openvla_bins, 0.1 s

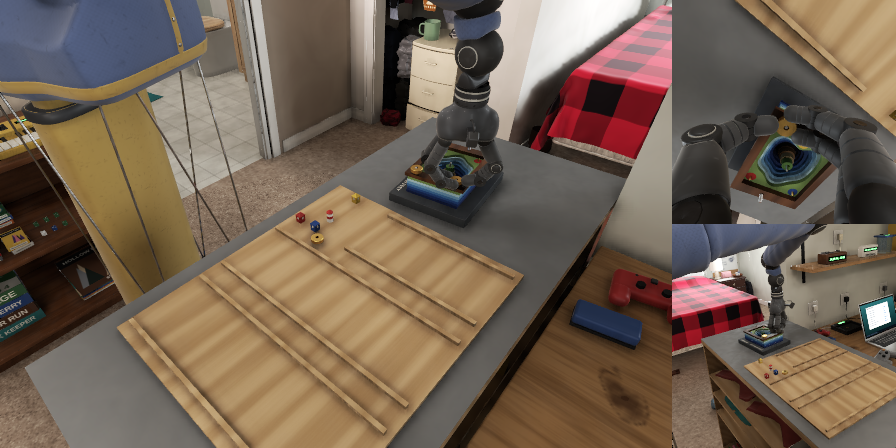R 248 -81 880, 4 77 63, -98 -8 17, 10, tips 0 -18 158, 15 9 160, -15 20 160. Camera 1438, -4 -78 -63

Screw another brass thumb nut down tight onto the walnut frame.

128 128 128 130 159 153 0 128 128 128 128 128 128 128 128 128
